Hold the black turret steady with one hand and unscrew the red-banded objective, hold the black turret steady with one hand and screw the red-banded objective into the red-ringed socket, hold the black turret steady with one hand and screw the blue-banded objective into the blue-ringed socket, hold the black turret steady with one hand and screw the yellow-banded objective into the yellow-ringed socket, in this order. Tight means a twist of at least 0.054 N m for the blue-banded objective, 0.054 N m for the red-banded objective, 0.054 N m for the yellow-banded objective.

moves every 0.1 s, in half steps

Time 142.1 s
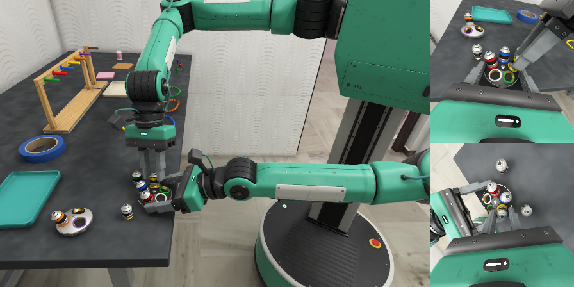C533 R467608371507594466407518531029e471531478 L467614364410541514515500599079e609577348

R502496500500496502496
R502496500499486506500
R502496502498454518500
R504496503494422527500e499498494
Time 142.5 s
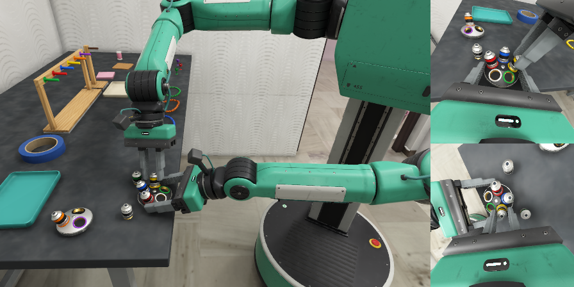C533 R467608371506594467401510509025e471531478 L467614364410541514515500599079e609577348

R504496503494406533500
R504496501493404535500
R504498503493402535500
R502496502493402535500
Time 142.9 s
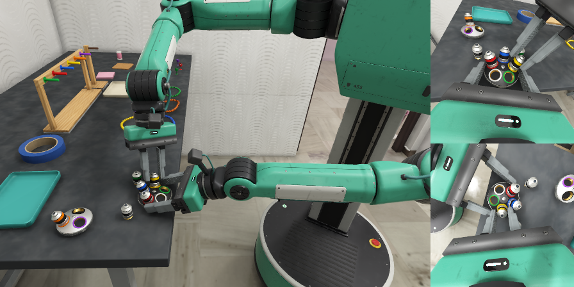C533 R467608371507594466420485442025e471530479 L467614364410541514515500599079e609577348

R502496502493404535500
R504496501495404536500e499498496
R504496501495402536500
R504496501493402535500
